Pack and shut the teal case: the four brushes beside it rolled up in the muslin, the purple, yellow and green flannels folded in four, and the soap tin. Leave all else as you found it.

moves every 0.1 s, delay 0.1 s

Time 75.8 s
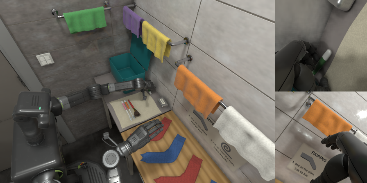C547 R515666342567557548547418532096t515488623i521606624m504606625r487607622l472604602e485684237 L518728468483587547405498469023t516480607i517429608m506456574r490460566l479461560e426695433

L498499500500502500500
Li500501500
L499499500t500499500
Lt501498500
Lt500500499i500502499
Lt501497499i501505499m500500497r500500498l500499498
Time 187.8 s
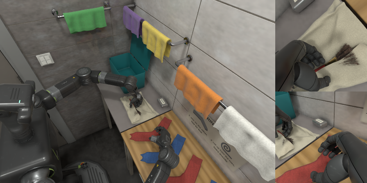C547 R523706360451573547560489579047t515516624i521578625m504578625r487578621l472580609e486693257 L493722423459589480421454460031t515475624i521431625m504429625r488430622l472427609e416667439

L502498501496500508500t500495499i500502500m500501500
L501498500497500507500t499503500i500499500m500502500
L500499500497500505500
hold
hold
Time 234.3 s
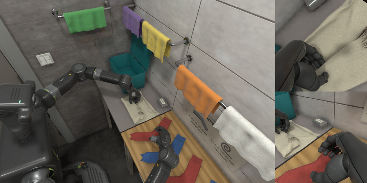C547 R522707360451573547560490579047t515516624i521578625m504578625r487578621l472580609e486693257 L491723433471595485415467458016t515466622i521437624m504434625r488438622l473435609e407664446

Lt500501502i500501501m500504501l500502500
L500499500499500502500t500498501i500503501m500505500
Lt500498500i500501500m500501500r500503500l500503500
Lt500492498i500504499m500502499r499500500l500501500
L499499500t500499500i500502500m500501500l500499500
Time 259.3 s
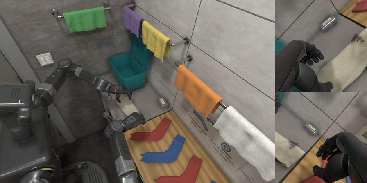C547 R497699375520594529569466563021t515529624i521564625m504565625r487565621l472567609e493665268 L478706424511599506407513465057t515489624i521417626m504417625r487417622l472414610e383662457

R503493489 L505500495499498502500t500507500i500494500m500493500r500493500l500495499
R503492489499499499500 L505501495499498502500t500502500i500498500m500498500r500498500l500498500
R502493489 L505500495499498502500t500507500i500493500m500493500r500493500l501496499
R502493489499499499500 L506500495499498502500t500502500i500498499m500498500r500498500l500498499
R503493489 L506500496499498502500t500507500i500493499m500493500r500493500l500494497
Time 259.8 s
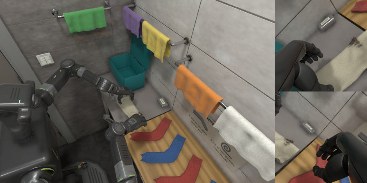C547 R499696369521594528568466565021t515529624i521564625m504565625r487565621l472567609e492663262 L481707422507600504408508462072t515497624i521409626m504409625r487409622l473408608e388662455

R503492489499499499500 L505501495499498502500t500503500i500498500m500497500r501498500l500497499
R503493489499499499500 L505501495499498502500t500508500i500493500m500493500r501493500l500493497
R502493489499499499500 L505500495499498502500t500502500i500498500m500498500r500498500l499496498
R503493489499499499500 L505500495499498502500t500506500i500494500m501494500r500493499l499493497
R503493490 L505500495499498502500t500502500i500497500m501497500r500497499l499495498
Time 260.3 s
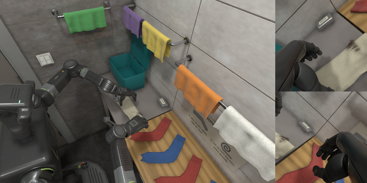C547 R501693364522594526566466566021t515529624i521564625m504565625r487565621l472567609e490661257 L484708420504600502409504459086t515504624i521403625m503403625r488402622l473405607e393662453

R503493489499499499500 L505500495499499502500t500506499i500494499m500493500r500493500l500493497
R502493489 L505500496499498502500t500503500i500498500m500497500r500497500
R502493491 L504500496t500505499i500495499m500495500r500495500l500496498
R501495494500499499500 L503500497499499501500
R500497497
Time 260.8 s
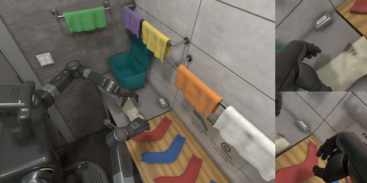C547 R502690359523594526565466568021t515529624i521564625m504565625r487565621l472567609e489660252 L486708418500600500410501456096t515511623i521395625m504395626r488394622l472398603e398662451

L500499499
hold
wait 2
L499506499501500500500
L498514499e502503499
L498523499502500500500
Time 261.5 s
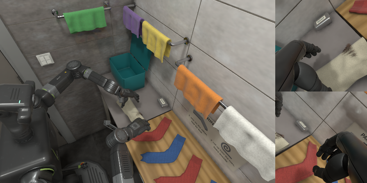C547 R503690359523594526564465568021t515529624i521564625m504565625r487565621l472567609e489660251 L486710417500600500410500456096t515512623i521394624m504394626r488393621l472396602e398662451

L498526499
L498526498502500500500
L498521499
L498515500
L499510500
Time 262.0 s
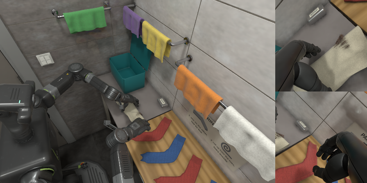C547 R503690359523594526564465568021t515529624i521564625m504565625r487565621l472567609e489660251 L486722417500600503410501456096t515512623i521394624m504394626r488393621l472396602e399668451

L499505500
hold
hold
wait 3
L500499501
hold
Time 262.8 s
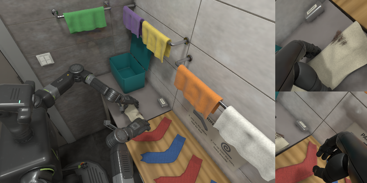C547 R503690359523594526564465568021t515529624i521564625m504565625r487565621l472567609e489660251 L486724417500600503410501456096t515512623i521394624m504394626r488393621l472396602e399669451

hold
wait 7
Lt500499501i500501501m500501500r500501500l500501500
L499500499
Lt500497501r500504500l500502501
L500500499500500499500i500502501m500503500r500503500l500501501
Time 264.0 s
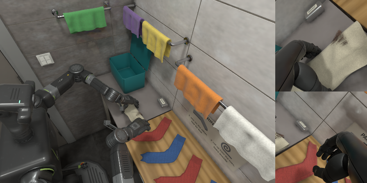C547 R503690359523594526564465568021t515529624i521564625m504565625r487565621l472567609e489660251 L486725417500600503410501456096t515510623i521395624m504395626r488395622l472397603e399669451

hold
Lt500497501i500504501m500504500r500502500l500502501
L500499500t500495501i500504501m500499500r500502500l500502501
Lt500499500i500501500m500501500l500500501
Lt500499500i500501500r500505500l500503502
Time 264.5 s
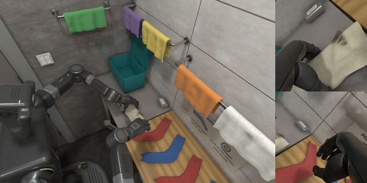C547 R503690359523594526564465568021t515529624i521564625m504565625r487565621l472567609e489660251 L487725417501600503410502456092t515505625i521400626m504397626r488399622l472399604e399669451

L499499500t500495501i500503501m500503500r500505500l500504502
Lt500491502i500505501m500504500r500505500l500504502
L500499500t500490502i500505501
L500499500t500492501i500504500
Lm500502500l500501500
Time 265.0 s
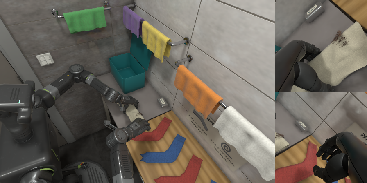C547 R503690359523594526564465568021t515529624i521564625m504565625r487565621l472567609e489660251 L487725417500600503410502456079t515498626i521406627m504402625r488405621l472403606e399669451

Lt500495500r500501500
Lt500495500i500501500m500502500r500502500l500501501
Li500502500
L500500501t501495500m500502500r500502500l500502501
Li500502500
Lt500495500m500502500r500502500
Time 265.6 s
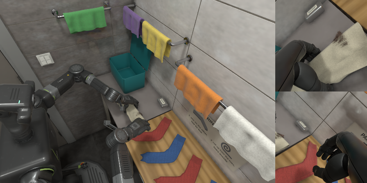C547 R503690359523594526564465568021t515529624i521564625m504565625r487565621l472567609e489660251 L487725418500600503410502456073t515494626i521409627m504405625r488407621l472406607e399669451

L500500500i500502500m500502500l501501501
Lr500502500
L500500500t500496500i500502500m500502500l500502501
Lt501496500r500502500
L500500501
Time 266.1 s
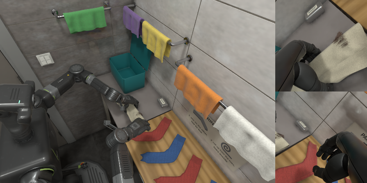C547 R503690359523594526564465568021t515529624i521564625m504565625r487565621l472567609e489660251 L487725418500600503410502456068t515492626i521411627m504407625r488409621l472409608e399669450

Lt501496500i500502500m500501500l500501500
L500500500r500501500
L500501500m500501500
Lt500496499i500502499m500502499r500502500l500501500
L500500500
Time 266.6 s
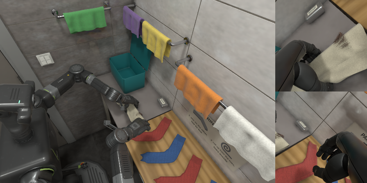C547 R503690359523594526564465568021t515529624i521564625m504565625r487565621l472567609e489660251 L488725418500600503410502456065t515491626i521413626m504409625r488411621l472410608e399669450

Lt500494499i500502500m500502500r500502500l500502501
L500500500t500492499i500505500m500505500r500506500l500505501
Lt501492499i500506499m500506500r500507500l500506500
Lt501493499i500506499m500506500r500507500l500506500
Li500505499m500505500r500501500l500505500
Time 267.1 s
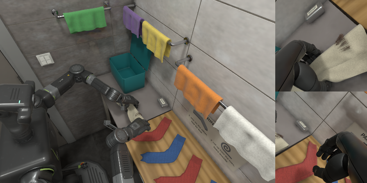C547 R503690359523594526564465568021t515529624i521564625m504565625r487565621l472567609e489660251 L488725418500600503410502456053t515485624i521418625m504415625r488417621l472417609e399669450

Lt500497500i500504500r500501500l500505500
Lt500498500i500503500
Lm500502500l500502500
Lt500499500l500501500
Ll500501500
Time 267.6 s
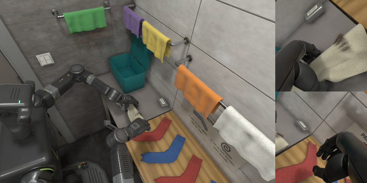C547 R503690359523594526564465568021t515529624i521564625m504565625r487565621l472567609e489660251 L488725418500600503410502456051t515485624i521420625m504419625r488418621l472422609e399669450

Lt500499500r499500500
Lt500501500i500501500l500498500
Lt500498500m499500500r500504500
Lt500494499i500503500m500501500r500507500l501500500
Lt501489499i500505500m500502500l500501500
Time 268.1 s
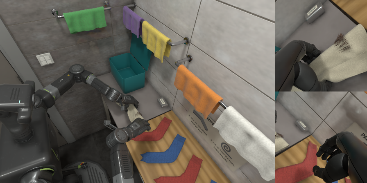C547 R503690359523594526564465568021t515529624i521564625m504565625r487565621l472567609e489660251 L488725418500600503410502456051t515486624i521420625m504419625r487420622l472421609e399669450

Lt501488499i500506500m500503500r500504500l500502500
Lt501486498i500508499m500505499r500503500l500503500
Lt500489498i500507499m500505499r500504500l500504500
Lt500496500i500504500m500503500r500501500l500504500
Lm500502501r500501500l500503500
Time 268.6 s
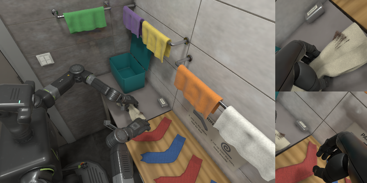C547 R503690359523594526564465568021t515529624i521564625m504565625r487565621l472567609e489660251 L488725418501600503410502456034t516475623i521426625m504424624r487425622l472425609e399669450

Li500503500r500501500l500503500
Lt500496499i500504499m500503500
Lt500495499i500505499l500502500
Lr500501500
hold
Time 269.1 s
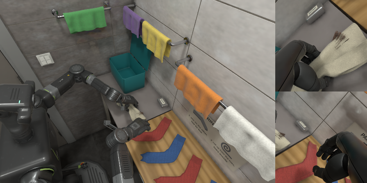C547 R503690359523594526564465568021t515529624i521564625m504565625r487565621l472567609e489660251 L488725418501600503410502456034t516475624i521427625m504425625r487426622l472429609e399669450

Lr500501500
hold
hold
Lr500501500
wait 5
Lr500502500
hold
hold
hold
Lm500503499
hold
hold
Lm500502500
hold
hold
Ll500501500
hold
hold
hold
hold
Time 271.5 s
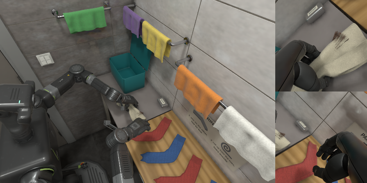C547 R503690359523594526564465568021t515529624i521564625m504565625r487565621l472567609e489660251 L488724418501600503410502456034t516476624i521428625m504426625r487427622l472430609e399669450

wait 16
L498499500
L498498500
L499497500499500501500r500502499
L499495500
L499494500
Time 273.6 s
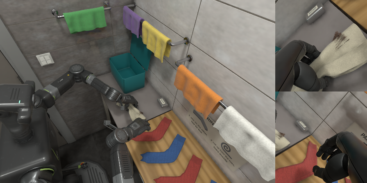C547 R503690359523594526564465568021t515529624i521564625m504565625r487565621l472567609e489660251 L488724418500600502410501456032t516475624i521429625m504426625r487428621l472430609e399669450

L499492500t500495499i500503500m500502499
L499491500m500502500l500501500
L500490500t500497500i500503500m500502500
L500491500t500496500i500503500m500502500l500502500
L500493500t500495499i500504499m500503499
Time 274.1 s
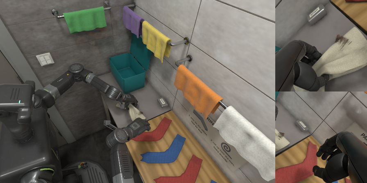C547 R503690359523594526564465568021t515529624i521564625m504565625r487565621l472567609e489660251 L488720418500600502410501456023t516469623i521433625m504429625r487429621l472431609e399667450

L499494500t500494498i500504499m500504499l500502500
Lt500494498i500505499l501503500
Lt500494499m500503500r500501500
L499499499t500495499i500503500
Lt501495499i500503500m500503500l500501500
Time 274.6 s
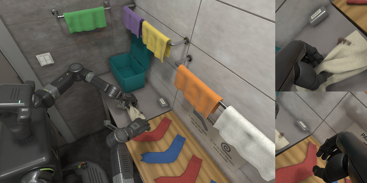C547 R503690359523594526564465568021t515529624i521564625m504565625r487565621l472567609e489660251 L488719418500600502410501456009t516461621i521439624m504434624r487429621l473435609e399667451

Lt501494498i500504499m500503499r500501500l500502500
Lt501494498i500505498m500503499
Lt500494498i500505499m500503500r500501500l500503500
Lr500501500
Lt500495498m500502500
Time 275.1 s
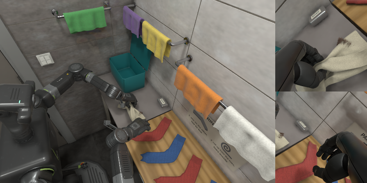C547 R503690359523594526564465568021t515529624i521564625m504565625r487565621l472567609e489660251 L488719418500600502410501456000t516455620i521442624m504438624r487431621l473438609e399667450

Lt501494498i499506498m500502499r500501500l500502500
Lm500502499
Lm500502500r500501500
Lt501494498
Li500507498m500502500r500501500
Lt501493498l500501500
Lr500501500
Li500508497m500502499l500501500
Lt501492497m500503499r500501500l500501500
hold
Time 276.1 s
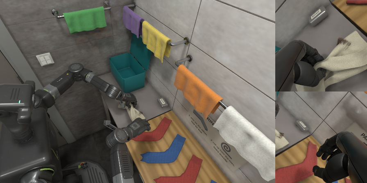C547 R503690359523594526564465568021t515529624i521564625m504565625r487565621l472567609e489660251 L488719418500600502410501456000t516454621i521441624m504441624r487434621l472441609e399667450

Ll500501500
Lr500501500
Li499509498
hold
L497499499502499498500i499510497r500501500
L495499497503499495500t501491496m500503499l500501500
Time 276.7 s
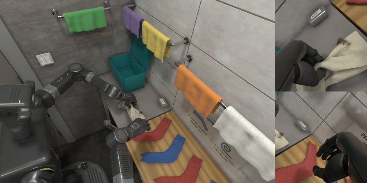C547 R503690359523594526564465568021t515529624i521564625m504565625r487565621l472567609e489660251 L488719418501600503410502455000t516454621i520442625m504442624r487435621l472442609e399667451

L492499496504500493500
L492498496505501492500r500501500
L494498496504500493500
L497499498e498499501
L498499499500500499500r500501500
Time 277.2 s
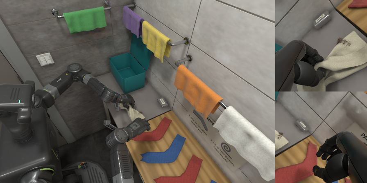C547 R503690359523594526564465568021t515529624i521564625m504565625r487565621l472567609e489660251 L485719417511599509411514456000t516454621i520442625m504443623r487436621l472443609e396668452

hold
L499499499
Li500510496r500501500
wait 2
Lr500501500
L499499499500500499500
L498499499501500498500t501493497i500509497m500501500
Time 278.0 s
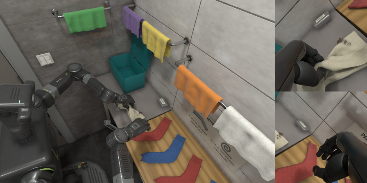C547 R503690359523594526564465568021t515529624i521564625m504565625r487565621l472567609e489660251 L485719417512599509411514456000t516454621i521442625m504443623r487438621l472443609e396667452

L498500499502500497500t500496499i500507498
L497500499502501496500t500497499
L497500499502501495500t500501500i499504498m500499500l500499500
L497500499502500495500t500507502i499500500m500497501r500500501l500495500
L497500499502500496500t499514503i500495500m500494501r500498501l499491500
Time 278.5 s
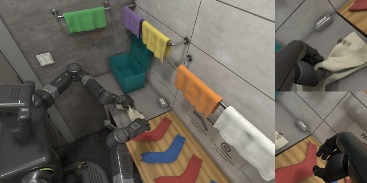C547 R503690359523594526564465568021t515529624i521564625m504565625r487565621l472567609e489660251 L485719417519597512412522457000t515457622i521443625m504442624r487438621l472442609e394669453

L497500498502500496500i500495501m500496501r500499501l500494500
L497500498t500511502i500492501m500494501r500495500l501493500
L497499499t500504500i500497500m500498500r500498500l501498500
L497498499t500506500i500494500m500494500r500494500l500494500
L497498498501500499500t500501500i500499500m500499500r500499500l500499500
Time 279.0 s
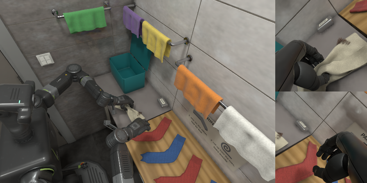C547 R503690359523594526564465568021t515529624i521564625m504565625r487565621l472567609e489660251 L484719416522597514413526458021t515471624i521435625m504435625r487434622l472433609e393670453

L497498498t500506500i500494500m500494500r500494500l500494500
L497499498t500502500i500498500m500498500r500498500l500498500
L497499499500500499500t500507500i500493500m500493500r500494500l500493500
L497498499t500502500i500499500m500498500r500499500l500498500
L497498499t500507500i500494500m500493500r500494500l500493500
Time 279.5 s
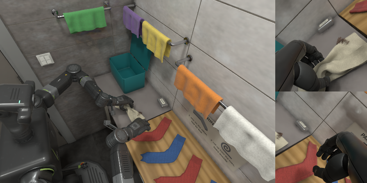C547 R503690359523594526564465568021t515529624i521564625m504565625r487565621l472567609e489660251 L483719416524596514414528458035t515478624i521428626m504428625r487428622l472426609e392671453

L497497499t500502500i500499500m500498500r500498500l500498500
L497496500500501500500t500507500i500493500m500494500r500493500l500493500
L497493502t500502500i500498500m500499500r500498500l500499500
L497488506500503500500t500507500i500493500m500494500r500494500l500494500
L498484508500504501500t500502500i500499500m500498500r500499500l500499500
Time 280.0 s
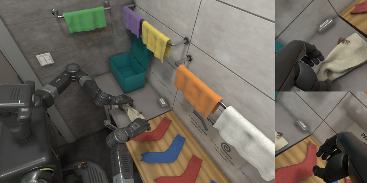C547 R503690359523594526564465568021t515529624i521564625m504565625r487565621l472567609e489660251 L482716417524596514413528460047t515484624i521422626m504422625r487422622l472420610e390669454

L498482510500504501500t500507500i500494500m500493500r500494500l500494500
L498482510499504501500t500502500i500499500m500498500r500498500l500499500e488487504
L498485508499504501500t500506500i500494500m500494500r500494500l501495500
L498489506
L499493503
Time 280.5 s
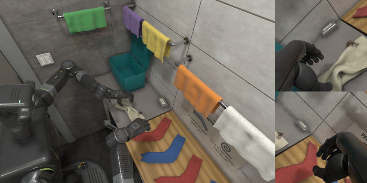C547 R503690359523594526564465568021t515529624i521564625m504565625r487565621l472567609e489660251 L481709421523597512410526465061t514491624i521415626m504415625r487415622l472412610e385665456

hold
Ll500499499
L499499499l499498499
hold
hold
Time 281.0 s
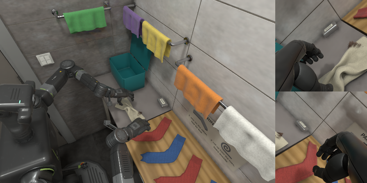C547 R503690359523594526564465568021t515529624i521564625m504565625r487565621l472567609e489660251 L481708421523597512410526465064t514493624i521414626m504414625r487414622l473414610e385664456

hold
L499500499
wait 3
L500499498t501498500i500501500m500502500r500501500l500498499
L500499496500499501500t501495500i500502500m500501500r500504500l500502499
L501499493t500498500i500501500m500502500r500502500l500497499
